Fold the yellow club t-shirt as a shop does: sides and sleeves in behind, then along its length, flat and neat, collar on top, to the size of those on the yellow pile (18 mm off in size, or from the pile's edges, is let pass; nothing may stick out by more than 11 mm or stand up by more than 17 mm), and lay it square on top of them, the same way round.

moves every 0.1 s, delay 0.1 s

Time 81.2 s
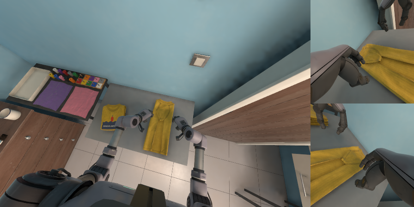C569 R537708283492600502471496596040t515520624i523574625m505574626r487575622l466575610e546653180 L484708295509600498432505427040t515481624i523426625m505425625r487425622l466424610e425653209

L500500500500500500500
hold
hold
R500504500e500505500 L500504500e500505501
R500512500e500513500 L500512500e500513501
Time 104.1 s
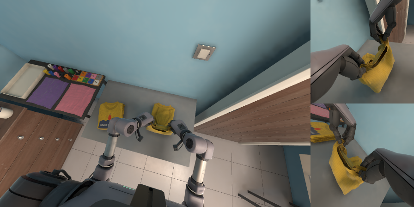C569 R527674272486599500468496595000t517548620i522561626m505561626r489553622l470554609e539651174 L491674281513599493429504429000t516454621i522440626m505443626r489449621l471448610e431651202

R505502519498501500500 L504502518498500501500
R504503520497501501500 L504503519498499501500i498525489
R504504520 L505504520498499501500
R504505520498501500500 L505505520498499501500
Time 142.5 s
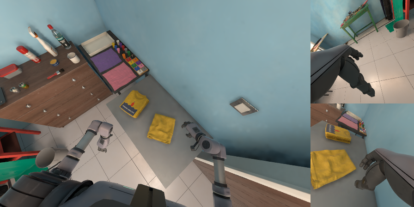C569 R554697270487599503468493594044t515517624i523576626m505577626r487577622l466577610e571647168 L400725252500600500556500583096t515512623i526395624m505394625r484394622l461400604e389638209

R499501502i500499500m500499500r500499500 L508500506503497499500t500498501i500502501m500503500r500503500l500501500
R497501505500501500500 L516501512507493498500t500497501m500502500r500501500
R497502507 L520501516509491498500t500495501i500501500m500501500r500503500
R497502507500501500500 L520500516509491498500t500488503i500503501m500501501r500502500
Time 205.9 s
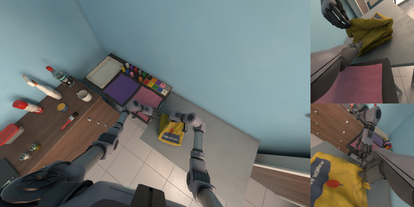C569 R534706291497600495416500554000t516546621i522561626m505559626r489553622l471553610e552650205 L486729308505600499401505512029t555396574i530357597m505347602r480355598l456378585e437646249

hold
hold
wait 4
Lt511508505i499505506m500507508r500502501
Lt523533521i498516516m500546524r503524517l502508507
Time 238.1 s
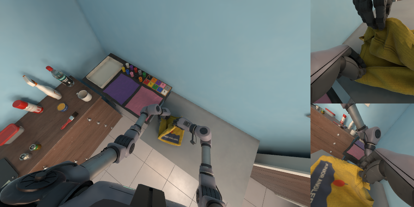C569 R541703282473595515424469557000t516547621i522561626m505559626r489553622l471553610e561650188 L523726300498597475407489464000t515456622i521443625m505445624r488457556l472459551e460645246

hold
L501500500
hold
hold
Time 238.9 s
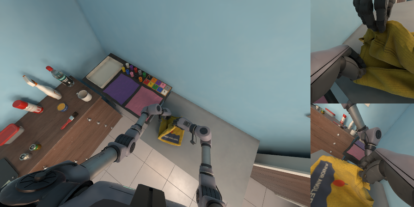C569 R541703282473595515424469557000t516547621i522561626m505559626r489553622l471553610e561650188 L524726300499596474407489464000t515456622i521443625m505445624r488457556l472459551e460644247

L504500499498500499500
L505500499498500499500
L506500498498500499500
L505500498498499499500
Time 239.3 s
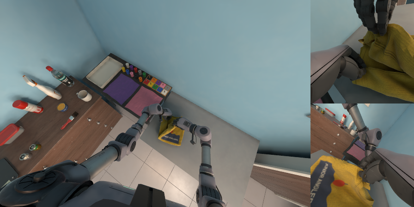C569 R541703282473595515424469557000t516547621i522561626m505559626r489553622l471553610e561650188 L527726299501595470407489464000t515456622i521443625m505445624r488457556l472459551e462643249

L505501499498499499500
L505502499498500499500
L505502499498500499500
L504503498498500499500
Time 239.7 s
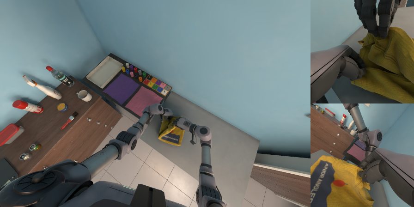C569 R541703282473595515424469557000t516547621i522561626m505559626r489553622l471553610e561650188 L529727298502595467407490464000t515456622i521443625m505445624r488457556l472459551e463642252

L503503499498500500500
L502503499499500500500
hold
hold
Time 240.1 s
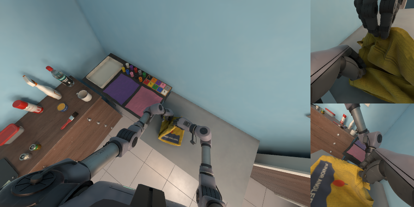C569 R541703282473595515424469557000t516547621i522561626m505559626r489553622l471553610e561650188 L530728298503594465407489464000t515456622i521443625m505445624r488457556l472459551e464640254

hold
hold
L501500501
L501501501
Lt501492497i499507498m500504499r500501502l500501502
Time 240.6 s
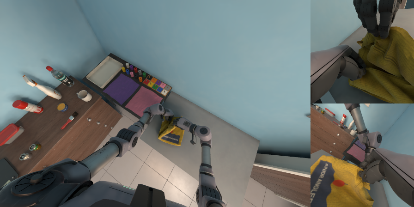C569 R541703282473595515424469557000t516547621i522561626m505559626r489553622l471553610e561650188 L530728298503594465407489464000t515456622i521443625m505445624r488457556l472459551e464640254

L501500501t500502500i500502499m500499500r500501505l501502505
L501500502t500509502i500498500m500496501r500502509l500501506
L501500502500500499500t500509502m500496501r500502508l501502506
L501500501t500511503i500495501m500495502
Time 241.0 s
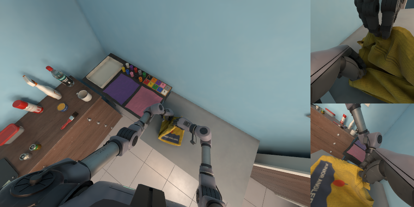C569 R541703282473595515424469557000t516547621i522561626m505559626r489553622l471553610e561650188 L531728298503594465407490464003t515461623i521442625m505443624r489459563l473461556e464639256

L501500501t500505501i500497501m500497501
L502500501t500504500i500497500m500496500l500500501
L502500501t500500499i500499500m500498500
L502500501t500503500i500497500m500495500
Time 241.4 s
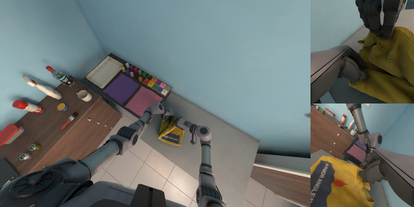C569 R541703282473595515424469557000t516547621i522561626m505559626r489553622l471553610e561650188 L531728299503594465407490464015t515468624i522438625m505439625r489460566l473463559e464639257

L503500501t500502500i500498500m500497501
L503499502t500504500i500496500m500494500
Lt500502500i500499500
L501498502t500503500i500497500m500495500
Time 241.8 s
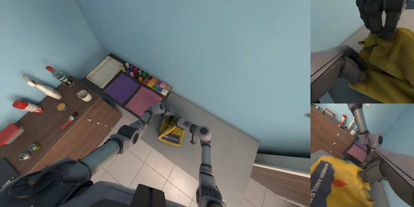C569 R541703282473595515424469557000t516547621i522561626m505559626r489553622l471553610e561650188 L532728299503594465407490464021t515471624i522435625m505434625r489460566l473462559e465638258

L501497502m500498500
L502495503t500502500i500498500m500499501
L501494503t500502500i500498500
L500493502
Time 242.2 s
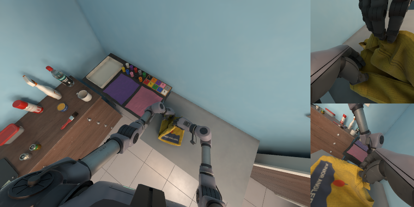C569 R541703282473595515424469557000t516547621i522561626m505559626r489553622l471553610e561650188 L533726300504594465407490464026t515473624i522433625m505431625r489460566l473462559e465638258

L499493502
L499493502500499500500
L497493502500497501500
L495493503500496501500
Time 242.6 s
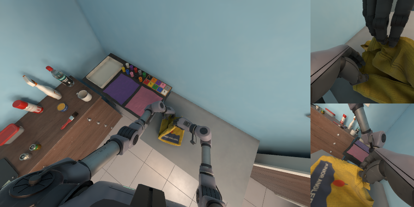C569 R541703282473595515424469557000t516547621i522561626m505559626r489553622l471553610e561650188 L532723301504594466408490463028t515474624i522432625m505431626r489460566l473462559e464640255

L493493503500497500500
L491492505501497500500
L489492506501497501500
L488492507501496501500
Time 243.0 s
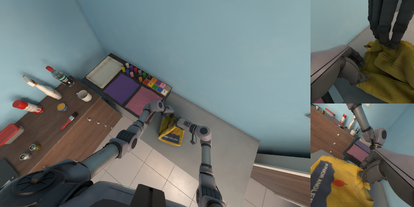C569 R541703282472595515424469557000t516547621i522561626m505559626r489553622l471553610e561650188 L529720303505594467410490458028t515474624i522432625m505431626r489460566l473462559e462642250

L489493507
L493495504500498500500
hold
hold
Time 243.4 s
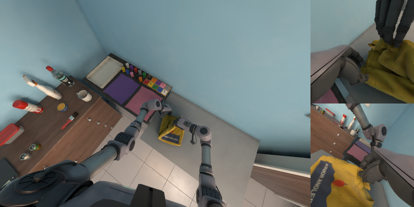C569 R541703282472595515424469557000t516547621i522561626m505559626r489553622l471553610e561650188 L525717305505594468412489454028t515474624i522432625m505431626r489460566l473462559e460644249

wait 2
L500500500
hold
L497498500501500499500
L493495501502499499500
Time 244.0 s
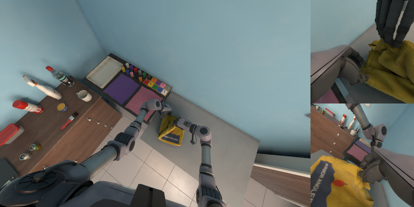C569 R541703282473595515424469557000t516547621i522561626m505559626r489553622l471553610e561650188 L525717305506594468412490454028t515474624i522432625m505431626r489460566l473462559e459644248

L490493501502499499500
L488490501503499498500
L486490501503499498500
L485490500503498498500
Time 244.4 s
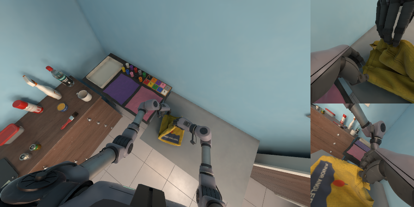C569 R541703282472595515424469557000t516547621i522561626m505559626r489553622l471553610e561650188 L521714306509596472412494453028t515474624i522432625m505431626r489460566l473462559e455647243

L484489500503498498500
L483489500504498498500
R499500501500500499500 L481489500504498497500
R498500503499499498500 L480490500504498497500
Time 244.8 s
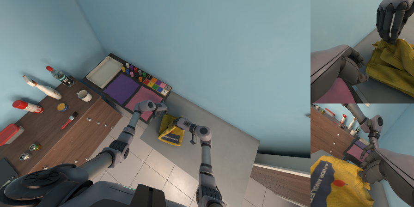C569 R541703282472595515424469557000t516547621i522561626m505559626r489553622l471553610e561650188 L515710306512596476413498450028t515474624i522432625m505431626r489460566l473462559e451649239

R497500505498499498500 L479491499504498498500
R497500506498499498500 L479491499505498498500
R496500505498499498500 L479493498505498498500
R495500505498499497500 L478493498505497498500
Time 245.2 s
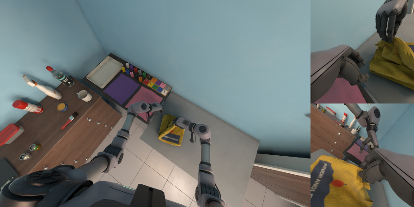C569 R540703284475596512422473557000t516547621i522561626m505559626r489553622l471553610e560651190 L506705306516597483415505448028t515474624i522432625m505431626r489460566l473462559e443651233

R495501507498499497500 L478493498505497498500
R496501507498499497500 L478494497505497499500
R496501507498499497500 L478495496505497499500
R495502507497498496500 L479496496505497499500
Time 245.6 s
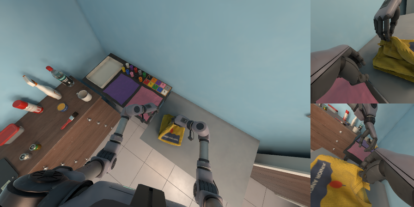C569 R538704286479597509420478556000t516547621i522561626m505559626r489553622l471553610e558651195 L496702305519598493418512444028t515474624i522432625m505431626r489460566l473462559e432651225

R494502508497498496500 L480496496504498498500
R494502508497498496500 L481497496504498498500
R494502508497498496500 L482498496504498499500
R493502508497498496500 L484498496503498499500
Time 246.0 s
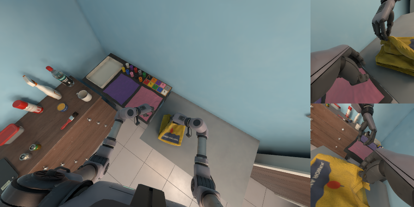C569 R536705289485599504417485555000t516547621i522561626m505559626r489553622l471553610e555651201 L487701304522598500420518442028t515474624i522432625m505431626r489460566l473462559e424651219

R493503508498498496500 L486499497503498499500
R493504508498498496500 L488500497
R493505507498498496500 L492500497501499500500
R493504509498498497500
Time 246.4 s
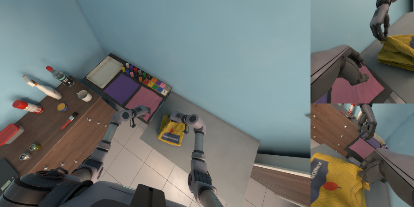C569 R533707293491600500415492552000t516547621i522561626m505559626r489553622l471553610e552650206 L482700302523597504422520441028t515474624i522432625m505431626r489460566l473462559e419649216

R493506508498497497500t504528483
R494507508498497496500
R493508507498498496500
R493508507498498496500
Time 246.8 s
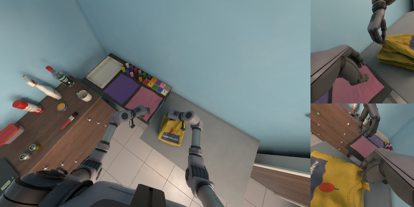C569 R530709296496600496413499549000t516546621i522561626m505559626r489552622l471553610e549649212 L481700302522597504422521441028t515474624i522432625m505431626r489460566l473462559e419649216

R493508507498497497500
R493508507498497497500
R494508507499498497500
R494508505499497497500
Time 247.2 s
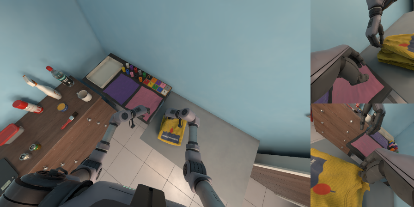C569 R527713299501600493411504546000t516546621i522561626m505559626r489552622l471553610e547648217 L481700303522597504422520441028t515474624i522432625m505431626r489460566l473462559e419649216

R495508505499497498500
R495509505499497498500
R495509505499498498500
R495508504499498498500
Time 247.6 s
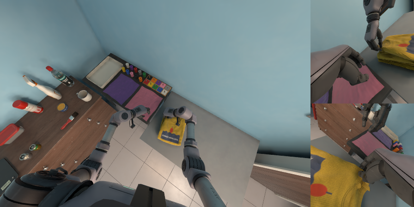C569 R526716301504600492410507542000t516546621i522561626m505559626r489552622l471553610e546646221 L481700302522597504422520441028t515474624i522432625m505431626r489460566l473462559e419649216

R496508503499498498500
R497508503499498498500
R497508502499499498500
R498507502500499498500
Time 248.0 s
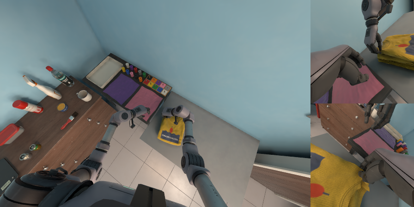C569 R524720302508599490409511539000t517546621i522561626m505558626r489552622l471553610e546645225 L481700302522597504422520441028t515474624i522432625m505431626r489460566l473462559e419649216

R498507501500499498500
R498507501
R499504501499500499500
R500501501
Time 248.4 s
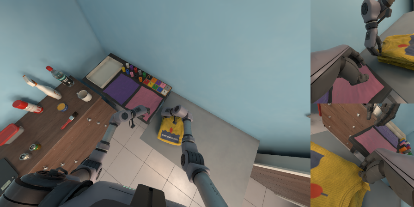C569 R523723303510599490409513538000t517546621i522561626m505558626r489552622l471553610e545643228 L481700302522597504422520441028t515474624i522432625m505431626r489460566l473462559e419649216

hold
hold
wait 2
R500502500
R501504499
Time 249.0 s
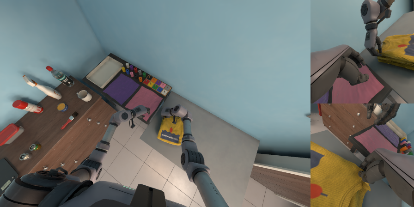C569 R523723303511599489409514538000t517546621i522561626m505558626r489552622l471553610e545643228 L481700302522597504422520441028t515474624i522432625m505431626r489460566l473462559e419649216

R502504499501499500500
Rt504528484
R500501500t502520490i498480492m500490495r500501500l500501500
R499501501t500503499i499490497m500495498r500504500l499505500
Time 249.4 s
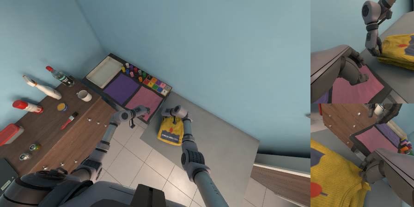C569 R523725303511599490408514538000t517546621i522561626m505558626r489552622l471553610e546643228 L481700302522597504422520441028t515474624i522432625m505431626r489460566l473462559e419649216

R498501501t499489503i500498499m500501499r499507500l498508500
R497501501t498489503i500497499m500500499r500505499l499505500
R497500501t498485503i500501499m500504499r499506500l499505500
R497500501t499492502i500501500m500501500r500502500l500502500
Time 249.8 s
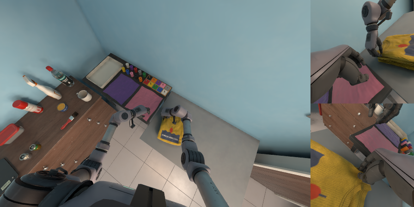C569 R523725303511599490408514538005t516539623i521559625m505559625r488558622l469559610e546643229 L481700302522597504422520441028t515474624i522432625m505431626r489460566l473462559e419649216

R497500501t500494500i500505500m500504500r500504500l499505500
R496500502t500500499i500502500m500501500r500502500l500502500
R496499502t500498499i500505500m500505500r500505500l499505500
R497499502t500499500i500502500m500502500r500502500l500502500
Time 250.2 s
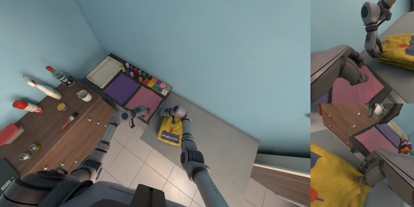C569 R521725304511599490408514538016t515531624i522562625m505562625r488563622l469563610e545642230 L481700302522597504422520441028t515474624i522432625m505431626r489460566l473462559e419649216

R498500501t500496500i500505500m500505500r500504500l499504500
R498499501t500498500i500502500m500502500r500502500l500502500
R499498500500501501500t500495500i500505500m500505500r500505500l499505500
R500496499t500498500i500502500m500501500r500502500l500502500
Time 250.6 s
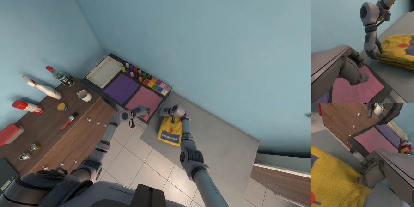C569 R520724304511599490408514538024t515527624i522566625m505567625r487567622l468567610e544642230 L481700302522597504422520441028t515474624i522432625m505431626r489460566l473462559e419649216

R501493499501501501500t500495500i500504500m500504500r500504500l499504500 L500500500
R501491500501501502500t500498500i500502500m500502500r500502500l500501500
R501490499501501502500t500496500i500504500m500504500r500504500l499504500
R501488500501501501500t500498500i500502500m500502500r500502500l500502500
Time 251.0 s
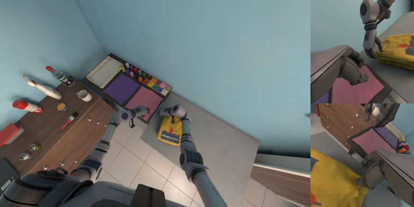C569 R520722304508599491409511539032t515523624i523570625m505570625r487571622l467571610e544644227 L481700302522597504422520441028t515474624i522432625m505431626r489460566l473462559e419649216

R501487500500502501500t500497500i500503500m500503500r500503500l499503500
R501488499500502502500
R504487498501504503500i500501500r500501500
R506487497501506504500
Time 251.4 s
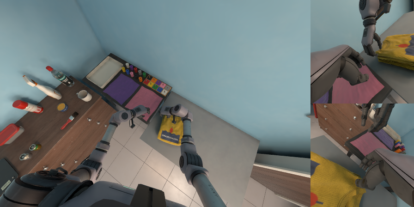C569 R521716304506600492410508542038t514521624i523573625m505573625r487574622l466574610e544645223 L481700303522597504422520441028t515474624i522432625m505431626r489460566l473462559e419649216

R510486495501507504500
R514486493502507504500
R518486491502508504500
R520486490501508504500t501499500i500501500r500501500l500501500
